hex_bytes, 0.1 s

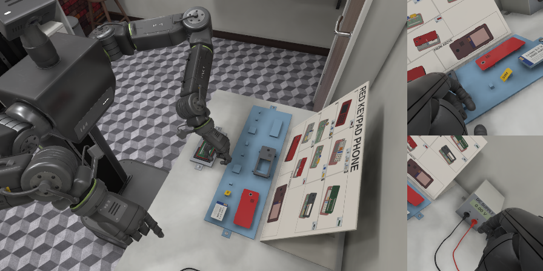R -170 521 187, 0 100 0, 93 0 -37, 61, tips 13 -11 103, 13 89 104, 5 37 63, -9 34 56, -18 33 50. L -12 721 455, -10 97 -22, -92 -1 40, 12, tips 14 -22 91, 14 -57 92, 5 -36 62, -8 -34 55, -18 -33 50. Camera 760, -6 78 62, 100 7 0

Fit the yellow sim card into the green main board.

8008008008008008003E18008008008008008008008008008008008008008008008C074A8707F88CF807DB9800800800800800800800800800800800800800800800
